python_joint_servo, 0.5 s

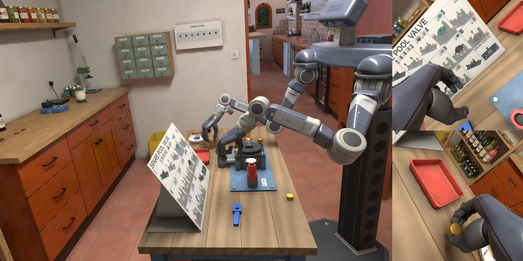R joints 26 34 5 80 20 -84 -38, 557 -379 49, 1 0 -100, 98 18 1, 19, tips 15 28 125, 24 61 125, 6 63 126, -10 43 56, -22 42 51. L joints 31 68 -62 80 56 -75 9, 606 111 166, -1 0 -100, -87 49 1, 35, tips 15 -22 125, 24 -72 125, 6 -71 125, -10 -41 66, -21 -39 60. Torso joints 566. Base. Camera 923 1073 659, -18 -92 -34, -97 23 -10
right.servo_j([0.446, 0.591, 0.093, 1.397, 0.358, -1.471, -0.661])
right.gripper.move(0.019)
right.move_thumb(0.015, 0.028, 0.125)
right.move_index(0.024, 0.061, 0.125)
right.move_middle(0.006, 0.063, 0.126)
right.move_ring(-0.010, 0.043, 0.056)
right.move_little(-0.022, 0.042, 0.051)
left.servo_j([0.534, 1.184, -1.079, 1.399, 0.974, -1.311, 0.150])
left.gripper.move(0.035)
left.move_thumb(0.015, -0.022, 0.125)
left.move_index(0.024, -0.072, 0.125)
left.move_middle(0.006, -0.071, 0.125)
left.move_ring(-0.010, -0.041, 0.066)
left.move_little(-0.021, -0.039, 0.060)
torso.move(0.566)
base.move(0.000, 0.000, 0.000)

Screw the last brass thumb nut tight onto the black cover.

right.servo_j([0.464, 0.861, 0.079, 1.461, 0.454, -1.851, -0.676])
right.gripper.move(0.004)
right.move_thumb(0.015, 0.043, 0.120)
right.move_index(0.022, 0.054, 0.123)
right.move_middle(0.006, 0.054, 0.122)
right.move_ring(-0.010, 0.043, 0.055)
right.move_little(-0.021, 0.042, 0.051)
left.servo_j([0.535, 1.184, -1.079, 1.401, 0.974, -1.311, 0.150])
left.move_index(0.023, -0.072, 0.125)
left.move_middle(0.006, -0.072, 0.125)
left.move_little(-0.022, -0.039, 0.060)
